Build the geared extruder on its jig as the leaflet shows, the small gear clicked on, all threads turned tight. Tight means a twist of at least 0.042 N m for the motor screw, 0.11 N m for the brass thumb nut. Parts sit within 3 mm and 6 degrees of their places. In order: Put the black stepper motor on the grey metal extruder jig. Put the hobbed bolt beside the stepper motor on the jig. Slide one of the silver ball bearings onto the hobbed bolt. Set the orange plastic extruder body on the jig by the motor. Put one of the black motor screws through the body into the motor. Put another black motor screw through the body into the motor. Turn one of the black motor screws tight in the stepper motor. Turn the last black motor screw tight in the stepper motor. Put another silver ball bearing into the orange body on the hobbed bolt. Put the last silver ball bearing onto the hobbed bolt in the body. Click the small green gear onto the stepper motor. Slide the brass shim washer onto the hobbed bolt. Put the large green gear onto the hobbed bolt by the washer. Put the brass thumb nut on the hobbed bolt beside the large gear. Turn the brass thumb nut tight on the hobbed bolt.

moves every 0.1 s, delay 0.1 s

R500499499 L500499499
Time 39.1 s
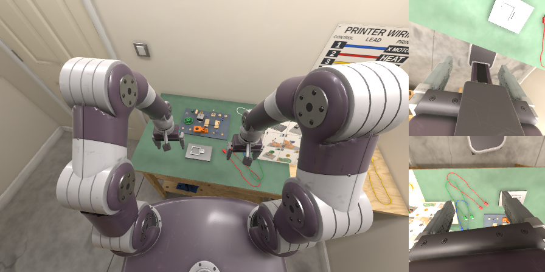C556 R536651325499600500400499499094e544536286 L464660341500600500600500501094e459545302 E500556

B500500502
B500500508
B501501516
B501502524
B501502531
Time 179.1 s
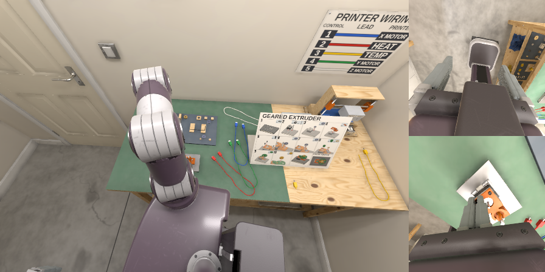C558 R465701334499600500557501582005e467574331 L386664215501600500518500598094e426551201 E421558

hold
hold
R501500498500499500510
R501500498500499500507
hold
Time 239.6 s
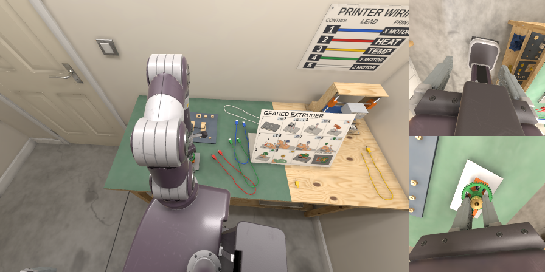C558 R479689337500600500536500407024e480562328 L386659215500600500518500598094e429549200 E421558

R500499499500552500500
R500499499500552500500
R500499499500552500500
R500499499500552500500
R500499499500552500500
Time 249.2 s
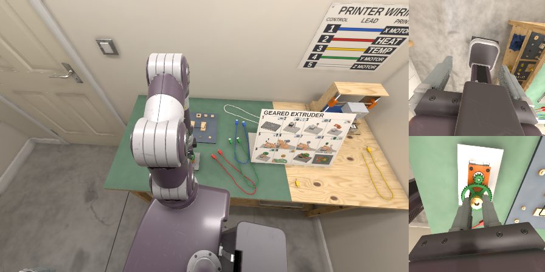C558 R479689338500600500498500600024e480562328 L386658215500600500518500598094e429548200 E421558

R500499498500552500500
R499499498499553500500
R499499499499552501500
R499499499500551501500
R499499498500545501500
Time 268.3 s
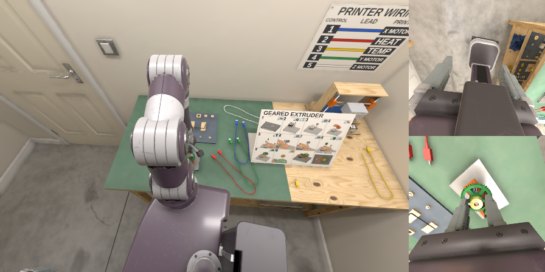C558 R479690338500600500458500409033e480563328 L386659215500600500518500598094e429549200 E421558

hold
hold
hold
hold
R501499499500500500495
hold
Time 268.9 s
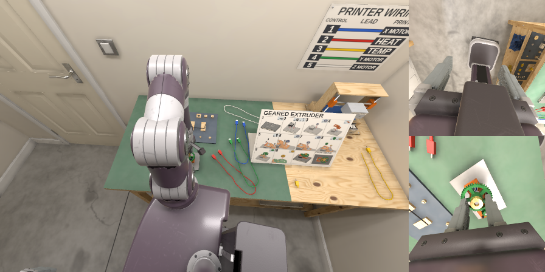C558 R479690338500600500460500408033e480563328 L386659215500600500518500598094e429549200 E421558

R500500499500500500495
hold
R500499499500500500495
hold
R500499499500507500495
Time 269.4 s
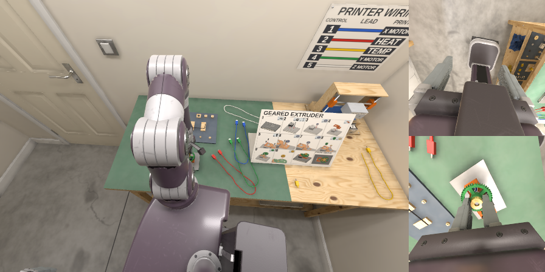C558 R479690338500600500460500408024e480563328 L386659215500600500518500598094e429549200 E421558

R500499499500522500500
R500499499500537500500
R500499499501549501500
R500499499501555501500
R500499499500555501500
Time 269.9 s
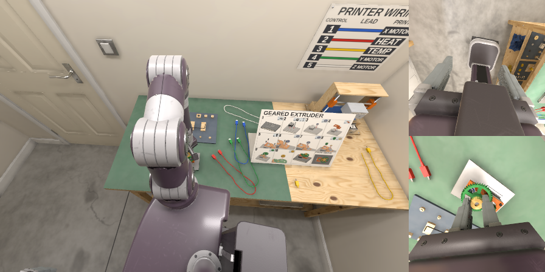C558 R479690338500600501413500451024e480563328 L386659215500600500518500598094e429549200 E421558

R500499499500556500500e500499514 Le500501500
R500499499500557500500e500499517 Le500502500
R500500498500556501500e501499511 Le500502500
R500500498500556501500
R500499499500557501500
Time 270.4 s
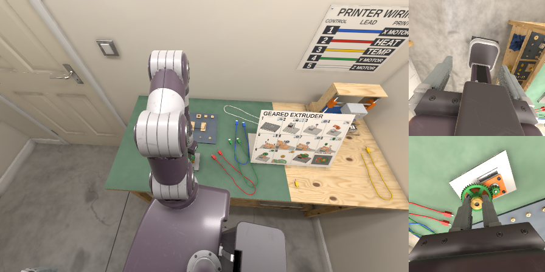C558 R479691337500600500416500554024e480564333 L386660215501600500518500598094e429550200 E421558

R500499499500557500500
R500500499500557500505
R500500499500557500505
R501499499500558500500
R501499499500557500500
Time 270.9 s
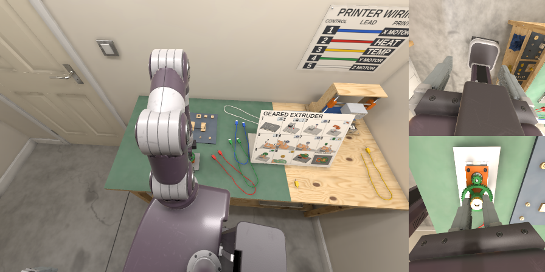C558 R479691338500600500510500600024e480564334 L386660215500600500518500598094e429550200 E421558

R500499499500558500500
R500499499500557500500
R500499498500553500500
R500499498501545500500
R500499498501532501500
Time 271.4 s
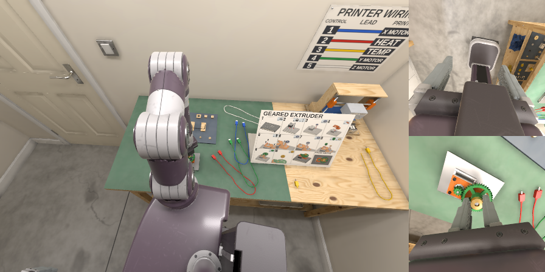C558 R479691338500600500591500541024e480564330 L386660215500600500518500598094e429550200 E421558

R500499499500515501500
R500499499500499500500
R500499499500486500500
R500499499500483500500
R500499499500490500500
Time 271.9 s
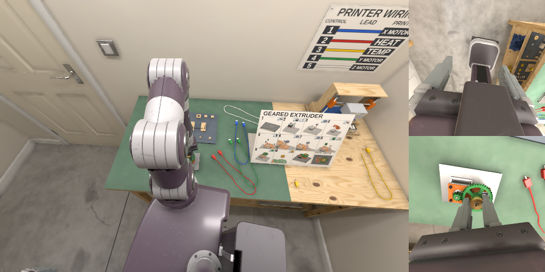C558 R479691337500600500594500535024e480565326 L386660215500600500518500598094e429550200 E421558

hold
hold
hold
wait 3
R500499500
hold
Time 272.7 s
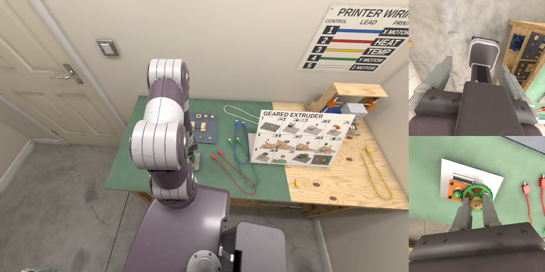C558 R479691338500600500592500539024e480565327 L386660215500600500518500598094e429550200 E421558

hold
R500499499500500500510
R500499499500500500509
hold
hold
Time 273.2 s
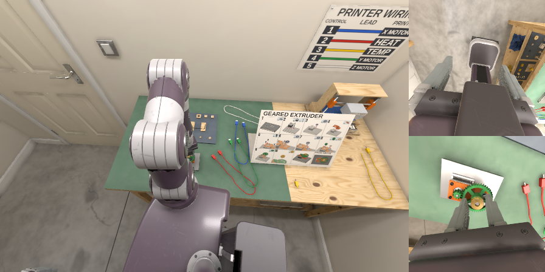C558 R479691338500600500592500539033e480565327 L386660215500600500518500598094e429550200 E421558

hold
hold
R500492499500500500513
R501484500e501486497 Le500501500
R505475503
R508468506
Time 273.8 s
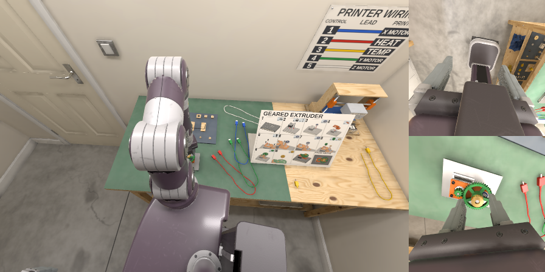C558 R479687338500600500592500540046e481559324 L386660215501600500518500598094e430551200 E421558

R510461508
R509458508
R505461503
R500468498
R494481492
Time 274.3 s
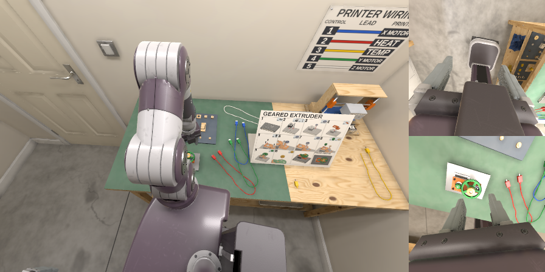C558 R482666342499600501592500540046e482545309 L386660215500600500518500598094e429551200 E421558

R490492488
R491500491
R496505495
hold
R500500499
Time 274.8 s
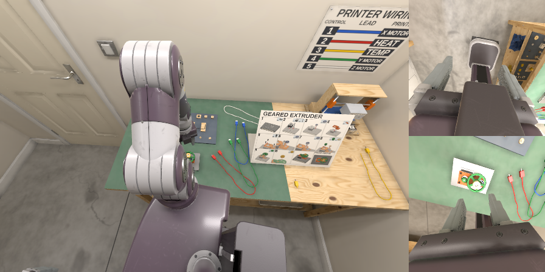C558 R479664338500600500592500540046e480544307 L386660215500600500518500598094e430551200 E421558

hold
hold
hold
hold
hold
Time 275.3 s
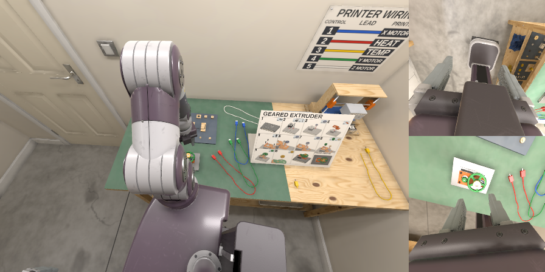C558 R479664338500600500592500540046e480544307 L386660215500600500518500598094e430551200 E421558

hold
hold
hold
hold
hold
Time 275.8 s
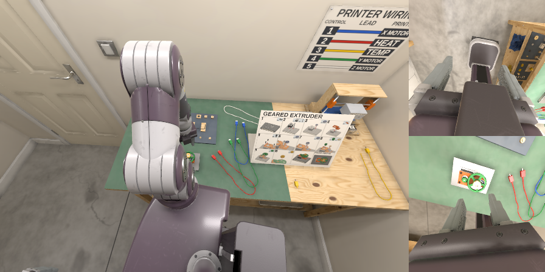C558 R479664338500600500592500540046e480544307 L386660215500600500518500598094e430551200 E421558

done
